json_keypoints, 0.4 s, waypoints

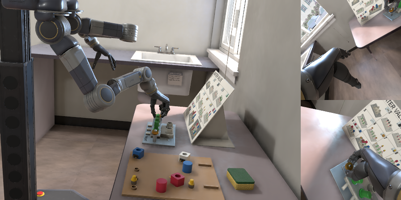R 532 43 61, -1 0 -100, 93 36 -1, 24, tips 15 28 124, 24 67 125, 6 66 125, -10 40 65, -21 39 59. L 245 438 205, 0 0 -100, -100 0 0, 96, tips 15 12 123, 21 -106 124, 4 -106 125, -13 -107 122, -28 -104 102. Base. Camera 305 -1387 556, 12 95 -28, 99 -10 8
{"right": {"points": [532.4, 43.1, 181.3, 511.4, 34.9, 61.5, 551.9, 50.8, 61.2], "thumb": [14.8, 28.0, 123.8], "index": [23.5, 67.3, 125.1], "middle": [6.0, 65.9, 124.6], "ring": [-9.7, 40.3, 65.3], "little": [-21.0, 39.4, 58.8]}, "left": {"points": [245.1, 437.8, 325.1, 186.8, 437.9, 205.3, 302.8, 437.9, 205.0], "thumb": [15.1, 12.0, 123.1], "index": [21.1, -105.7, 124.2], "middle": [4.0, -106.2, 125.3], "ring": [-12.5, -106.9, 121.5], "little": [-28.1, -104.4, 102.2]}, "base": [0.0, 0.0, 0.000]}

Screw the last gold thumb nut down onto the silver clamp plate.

{"right": {"points": [532.8, 43.2, 181.4, 520.4, 48.0, 61.4, 544.1, 37.5, 61.4], "thumb": [17.8, 49.4, 117.4], "index": [22.1, 55.7, 122.2], "middle": [6.0, 54.6, 121.0], "ring": [-9.9, 40.2, 61.6], "little": [-21.1, 39.2, 55.8]}, "left": {"points": [244.4, 438.5, 325.0, 186.2, 438.6, 205.1, 302.2, 438.6, 205.0]}}
